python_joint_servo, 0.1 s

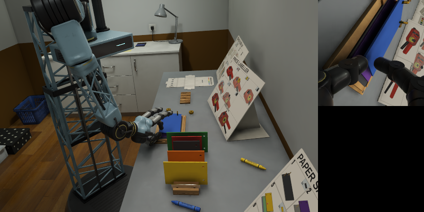R joints 34 74 12 116 -121 -44 -3, 470 77 49, -6 86 -50, -3 50 86, 8, tips 0 -17 174, 30 94 176, 0 15 177, -30 94 176. Torso joints 756. Camera 1269 -627 704, -67 60 -44, 70 71 -9
arm.servo_j([0.586, 1.299, 0.216, 2.033, -2.114, -0.771, -0.049])
arm.gripper.move(0.008)
arm.move_thumb(0.000, -0.017, 0.174)
arm.move_index(0.030, 0.094, 0.176)
arm.move_middle(0.000, 0.015, 0.177)
arm.move_ring(-0.030, 0.094, 0.176)
torso.move(0.756)

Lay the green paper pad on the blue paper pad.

arm.servo_j([0.582, 1.299, 0.200, 2.009, -2.130, -0.796, -0.031])
arm.gripper.move(0.009)
